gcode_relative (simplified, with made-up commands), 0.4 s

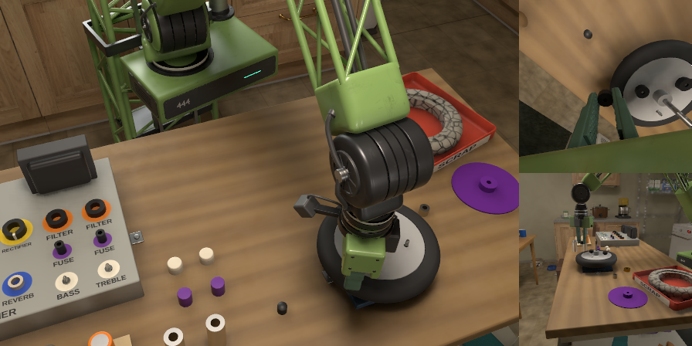R 845 -150 98, 0 0 -100, -73 69 0, 22. Base. Camera 1106 -507 769, -55 40 -73, 58 81 0

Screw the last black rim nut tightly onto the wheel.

G91 G1 X-2.7 Y47.4 Z39.8 A0.1 B0.0 C35.0 S0.0
